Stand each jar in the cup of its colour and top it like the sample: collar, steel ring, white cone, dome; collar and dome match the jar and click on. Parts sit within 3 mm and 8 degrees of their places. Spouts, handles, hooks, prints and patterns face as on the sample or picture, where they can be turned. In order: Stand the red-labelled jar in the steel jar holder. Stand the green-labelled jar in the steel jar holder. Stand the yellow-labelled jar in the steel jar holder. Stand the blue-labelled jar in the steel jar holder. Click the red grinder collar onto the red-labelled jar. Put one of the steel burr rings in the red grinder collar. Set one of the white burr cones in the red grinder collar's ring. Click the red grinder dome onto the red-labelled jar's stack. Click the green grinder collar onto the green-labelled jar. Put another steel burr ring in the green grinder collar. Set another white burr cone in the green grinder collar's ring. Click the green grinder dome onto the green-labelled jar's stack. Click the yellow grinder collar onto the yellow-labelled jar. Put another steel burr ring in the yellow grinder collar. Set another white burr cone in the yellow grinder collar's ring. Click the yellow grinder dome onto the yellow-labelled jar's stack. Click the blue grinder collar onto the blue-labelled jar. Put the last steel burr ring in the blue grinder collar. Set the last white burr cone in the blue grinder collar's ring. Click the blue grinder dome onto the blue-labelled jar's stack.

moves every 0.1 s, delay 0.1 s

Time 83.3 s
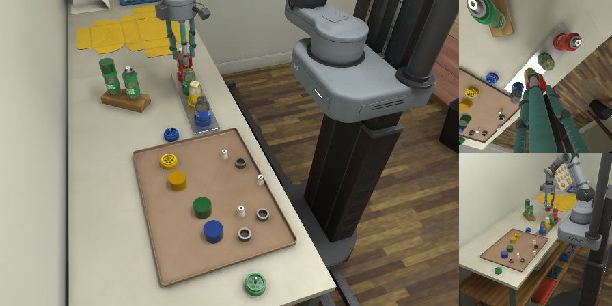C545 R465643510500600499478501598046e512534506

R490497555
R491502551
R492507545
R494512530
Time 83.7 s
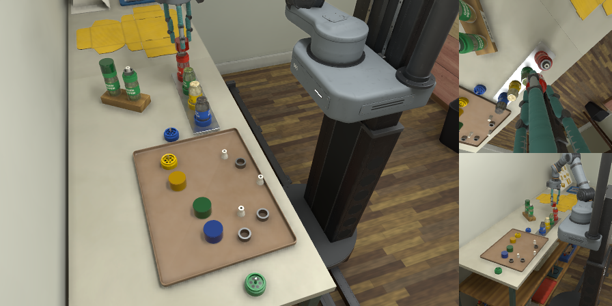C545 R461642530500600499478501598046e509537515

R496513515
R498508504
R500503500
hold
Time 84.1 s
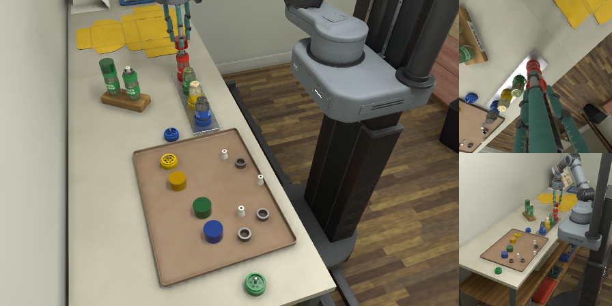C545 R460646539500600500478500597046e506542520

R500500500
hold
hold
hold
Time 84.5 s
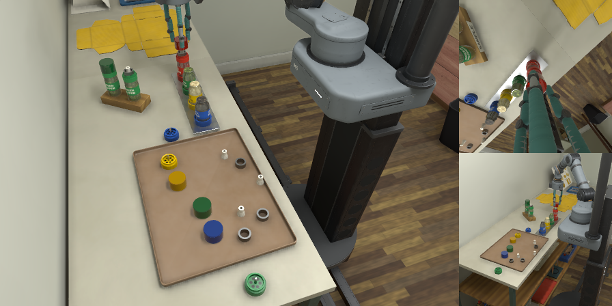C545 R460646539500600500478500598046e507542520

R499503500
R499507501
R499510501
R500511500
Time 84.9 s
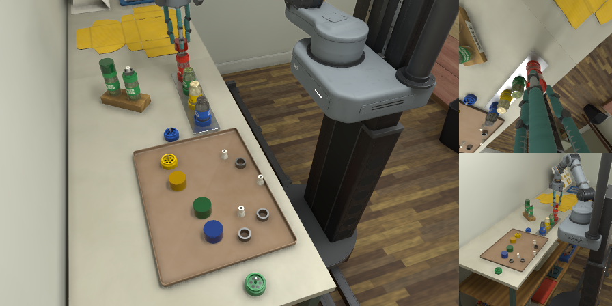C545 R459649539500600500478500598046e505543520

R501512500
R500512500
R500510500
R500508500
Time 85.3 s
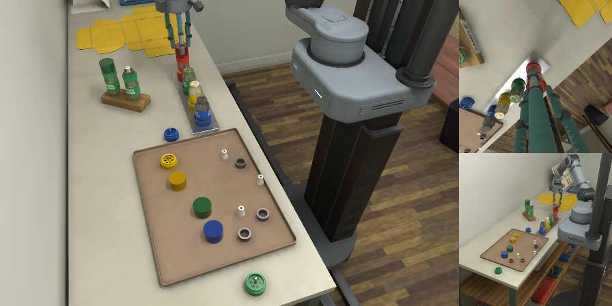C545 R459653539500600500478500598046e504545521

R500508500
R500509499e499507502
R500512499
R499513500
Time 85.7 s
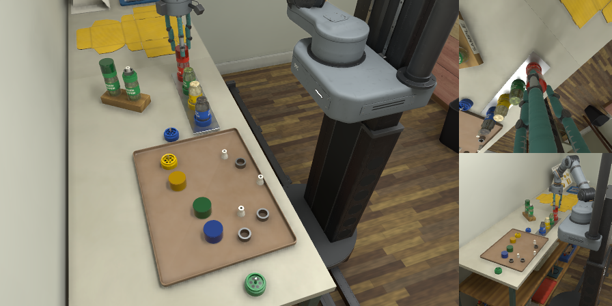C545 R460655539499600500478499598046e504546521

R499515500
R499514500
R499507500
R499499500
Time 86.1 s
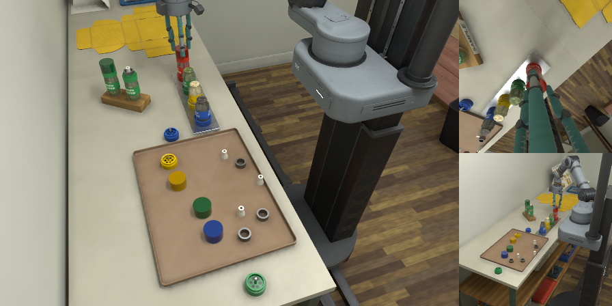C545 R460655539499600500478500598046e503547521

R500495500
R500493499
R500494499
R500497500
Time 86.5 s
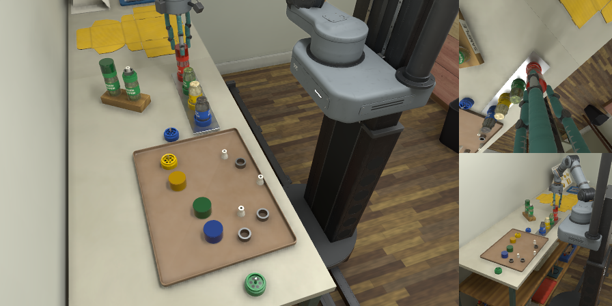C545 R459653539500600500478500598046e504546521

hold
hold
hold
R500502500
R500504500
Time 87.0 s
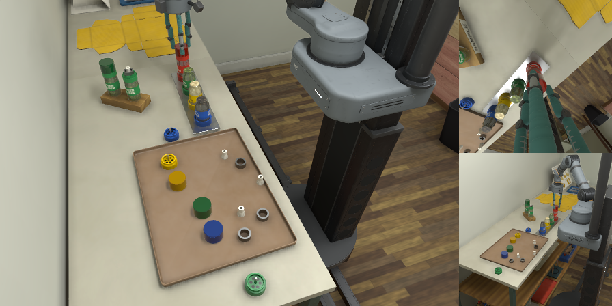C545 R459653539500600500478500598046e504546521

R500505500
R500504500
hold
hold
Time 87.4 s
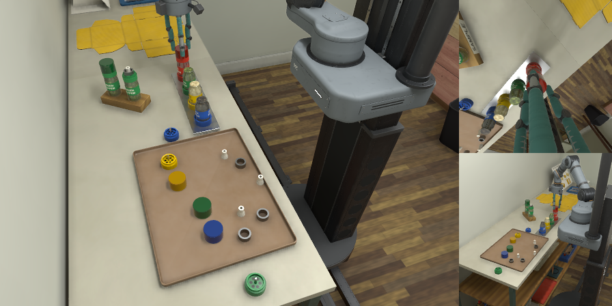C545 R459655539500600500478500598046e504546521

R500501500500500500510
R500501500500500500509
hold
hold
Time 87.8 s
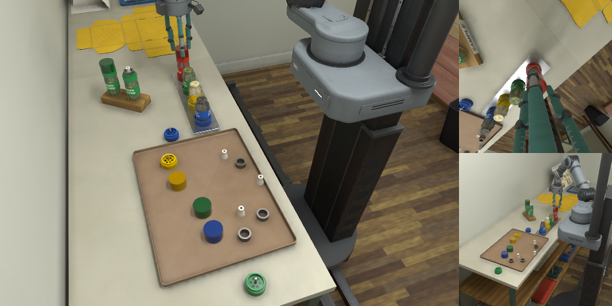C545 R459655539500600500478500598052e504546521

R500494500
R500484499
R502476490
R507475474500499500500
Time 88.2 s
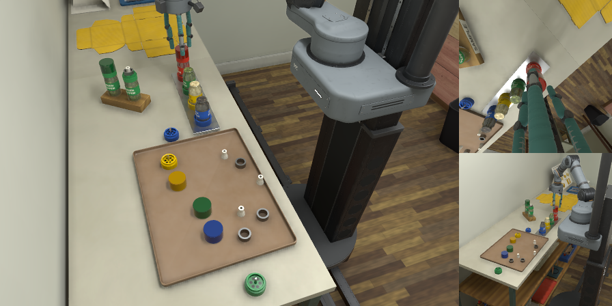C545 R459652539500600500478500598055e505545521

R512481458
R514491450
R515498448
R515502447500499499500
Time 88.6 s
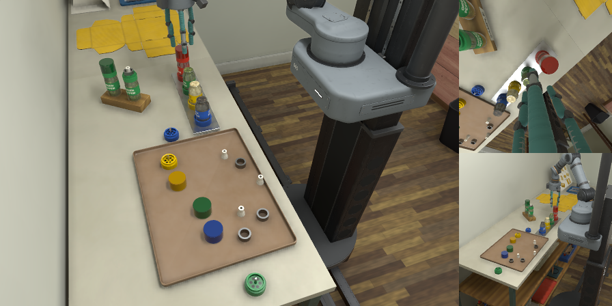C545 R464644523499600500477499597055e511536511

R515504447e508493474
R514505447
R515506447
R514507446499499500500
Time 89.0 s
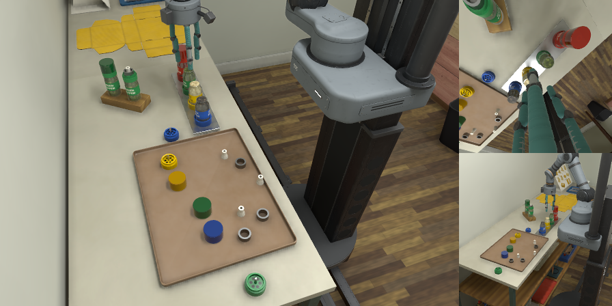C545 R470646500500600501476499597055e514532499

R515507447
R515507448499499500500
R515507448
R515507447499499499500
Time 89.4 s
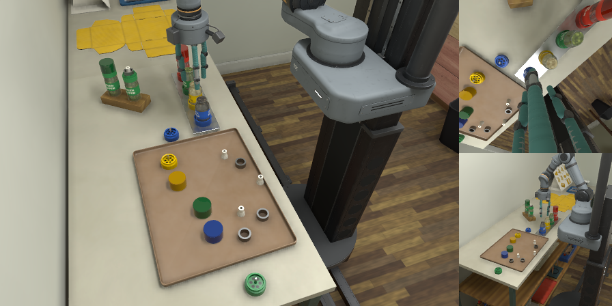C545 R477649477499600501475499597055e515530487

R514507447
R514507447
R515507448499499500500e502505470
R515506448e503508470
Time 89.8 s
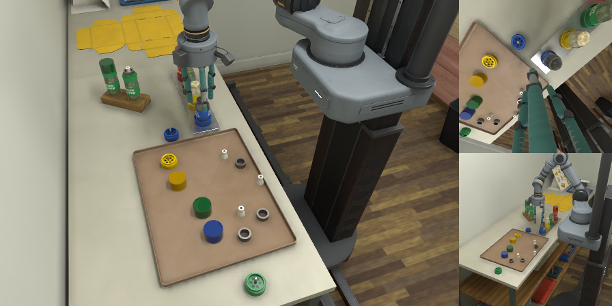C545 R483652454500600501474499597055e514531473

R515506448e501507467
R514507447e500507465
R513508447499499500500
R514507448
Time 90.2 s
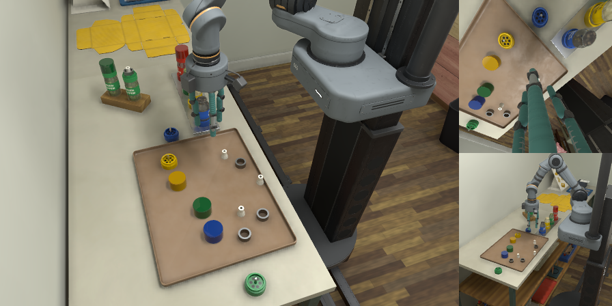C545 R490655432500600501474499596055e515534458

R515506447499499500500
R515506447
R514507447499499500500
R514507448
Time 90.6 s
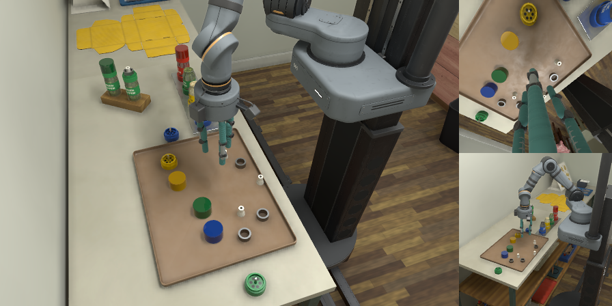C545 R497657409500600501473499596055e516539441

R515507447499499500500
R514507447
R514507448
R514507447
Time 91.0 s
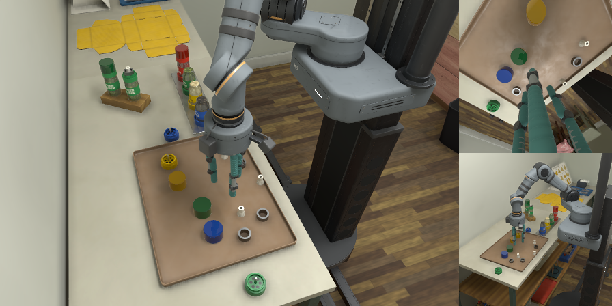C545 R503661386500600501471499596055e517545425

R514507447499499501500e508521465
R514508447
R514509448499499500500
R514511448499499500500
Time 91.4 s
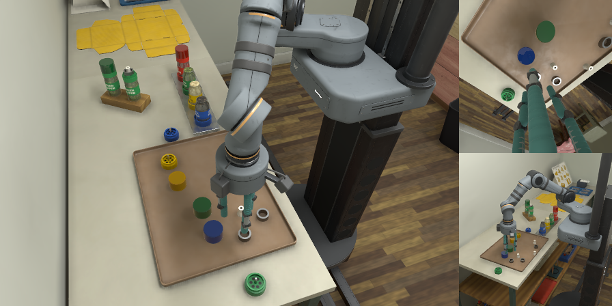C545 R510664364500600501471499596055e521554408

R513513450
R512514455
R509514466
R506514479
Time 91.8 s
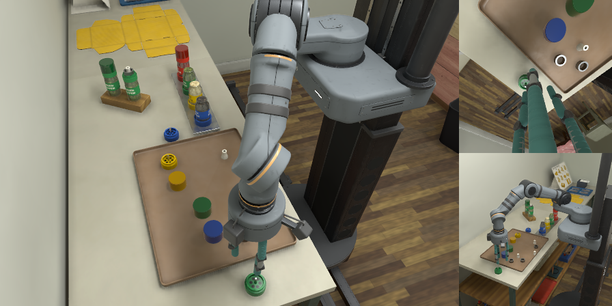C545 R516669342500600501470499595055e524564391

R502510490
hold
R499500499499499500500
R500500500
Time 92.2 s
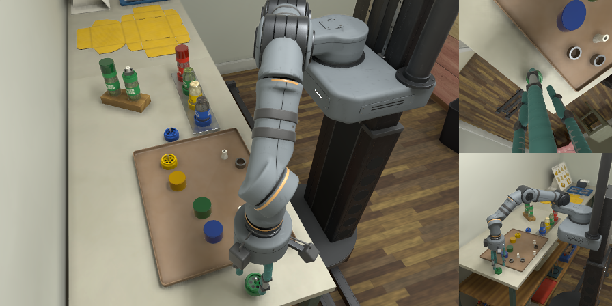C545 R517673336500600501470499595055e525569386

hold
hold
hold
R500504500
R500508500
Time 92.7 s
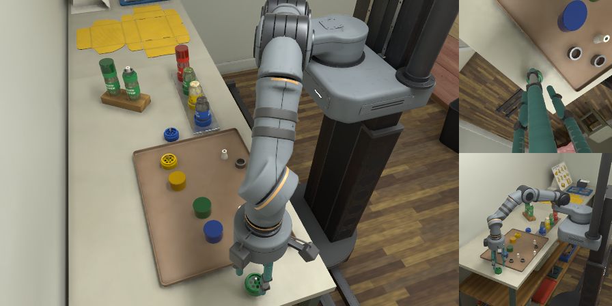C545 R518673336500600500469500595055e525569386

R500513499
R500515499
R500513500
R500508500
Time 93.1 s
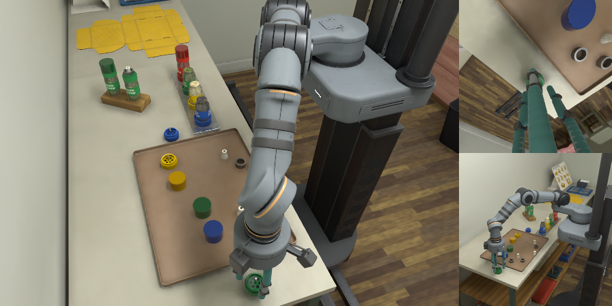C545 R518679336500600501469500595055e525572385

R500504500
hold
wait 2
R500500500500500500460
R500500500500500500460
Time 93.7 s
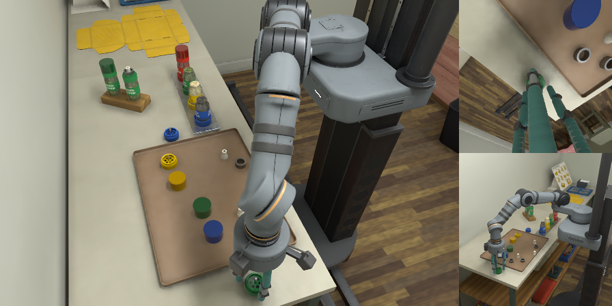C545 R518681336500600500469500595055e525574384

R500500500500500500460
R500500500500500500460
R500500500500500500460
R500500500500500500490
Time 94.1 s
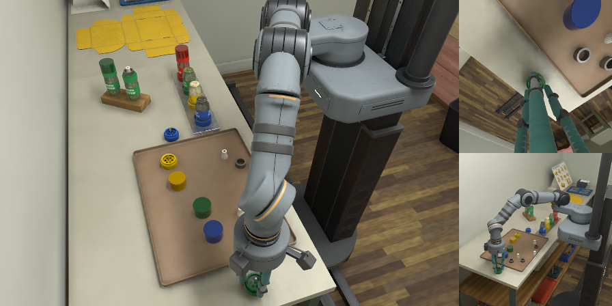C545 R518681336500600500469500595039e525574384

R500500500500500500490
R500500500500500500490
R500495500
R500487500
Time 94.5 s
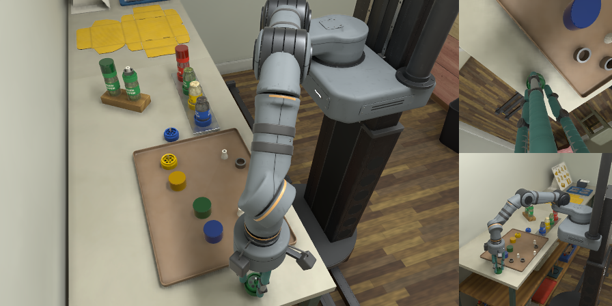C545 R518681336500600500469500595039e525573384

R499479507
R496472518
R491472531
R488476543
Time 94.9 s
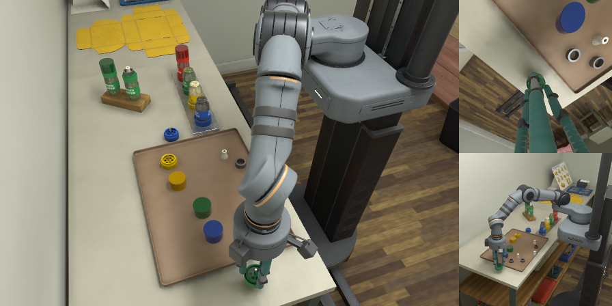C545 R517673339500600500469500595039e525566389

R486482552
R486486554
R486489554e492479542
R486491554e493483542
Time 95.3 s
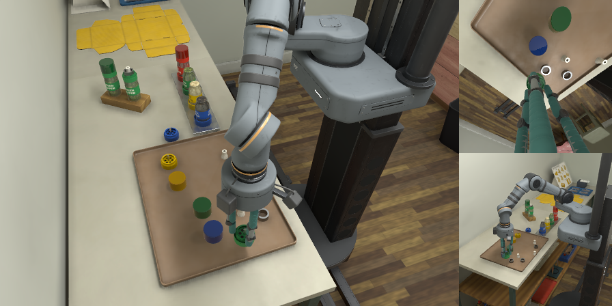C545 R511664360500600499469501595039e521554406

R485492555
R485493555
R486493554
R485493554
